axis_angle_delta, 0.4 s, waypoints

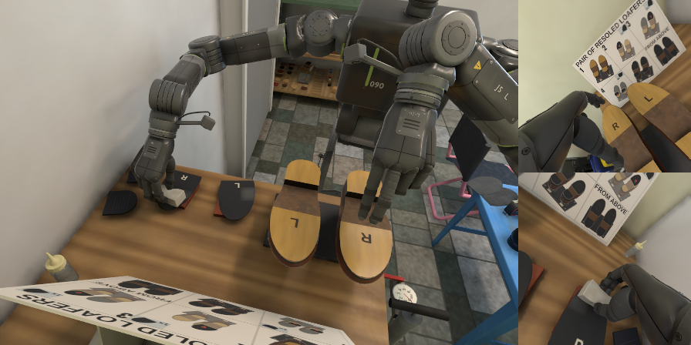R 534 -446 35, 1 0 -100, 100 2 1, 18, tips 16 28 125, 24 62 126, 7 60 125, -9 41 65, -21 39 58. L 530 -20 231, 0 0 -100, -100 0 0, 96, tips 15 12 123, 23 -106 124, 6 -106 125, -10 -40 66, -21 -39 60. Base. Camera 907 -87 578, -68 -23 -70, -36 93 4

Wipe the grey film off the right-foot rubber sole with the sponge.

right position: -0.6 2.4 -0.3; rotation: -0.66 0.74 0.16 0.3; gripper: 0.3; thumb: -0.2 0.5 -0.1; index: 0.0 -0.2 -0.1; middle: 0.0 -0.3 -0.1; ring: 0.0 0.0 0.0; little: 0.0 0.0 0.0
left position: 0.0 0.0 0.0; thumb: 0.0 0.0 0.0; index: 0.0 0.0 0.0; middle: 0.0 0.0 0.0; ring: 0.0 0.0 0.0; little: 0.0 0.0 0.1
base: 0.0 0.0 0.0
